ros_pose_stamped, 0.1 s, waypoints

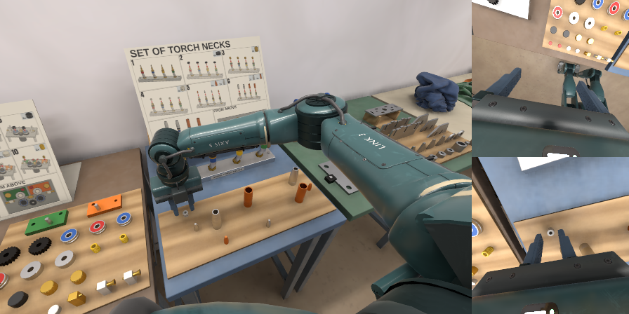R 468 -42 844, 0 0 -100, -3 -100 0, 31. L 314 364 1067, 0 0 -100, 0 -100 0, 110. Base. Head -24 41. Camera 106 -34 1314, 69 -31 -65, -41 -91 0
right_pose: {position: {x: 0.4678, y: -0.0415, z: 0.8442}, orientation: {x: -1.000, y: 0.013, z: 0.001, w: 0.000}}
right_gripper: {position: 0.0308}
left_pose: {position: {x: 0.3140, y: 0.3637, z: 1.0669}, orientation: {x: -1.000, y: 0.000, z: 0.000, w: 0.000}}
left_gripper: {position: 0.1100}
base: {forward: 0.0000, left: 0.0000, turn_left: 0.000}
head: {pan: -0.419, tilt: 0.714}

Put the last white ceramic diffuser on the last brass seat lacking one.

right_pose: {position: {x: 0.4687, y: -0.0419, z: 0.8302}, orientation: {x: -1.000, y: 0.011, z: -0.002, w: -0.001}}
base: {forward: 0.0003, left: -0.0005, turn_left: 0.000}
head: {pan: -0.412, tilt: 0.714}
